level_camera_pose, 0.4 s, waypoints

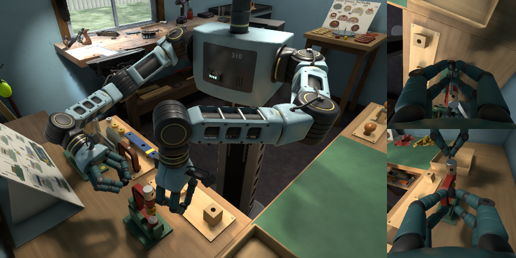R -194 496 463, 76 50 -42, -49 0 -87, 13, tips 18 -14 131, 19 15 132, -19 14 131, -19 -13 131. L -39 473 382, 1 100 1, -49 2 -87, 10, tips 19 14 131, 19 -13 131, -19 -9 131, -19 9 131. Base. Camera 657, 0 57 82, 100 0 0
R451624366576550458451500413013t500500500i500500500m500500500r500500500 L490618345501600501451502413010t500500500i500500500m500500500r500500500 B500500500

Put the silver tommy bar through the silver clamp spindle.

R452624366576550458451500413010t500501500i500497499r500501500 L489618345501600500451501413000t500490496i500516493m500513494r500487494
